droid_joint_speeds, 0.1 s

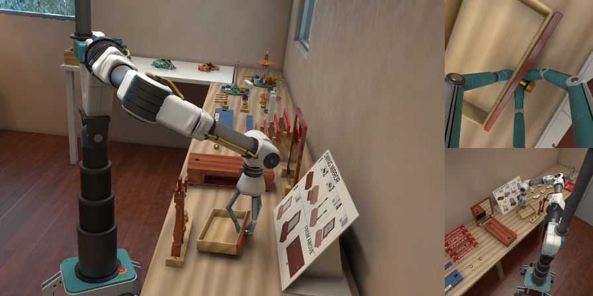R joints 49 96 -75 89 -86 64 -147, 347 -597 47, 0 0 -100, 78 -63 0, 13, tips 0 -16 199, 10 6 199, -9 6 199. Torso joints 455. Base. Camera -259 -1526 784, 43 81 -39, 90 -43 9

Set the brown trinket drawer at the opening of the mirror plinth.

[0.08, -0.09, 0.21, 0.19, -0.22, 0.31, 1.17, 0.94, 0.000, 0.020, -0.015, -0.025, -0.016, -0.015, 0.025, -0.015, -0.020, 0.000, 0.000, 0.000, 0.00]
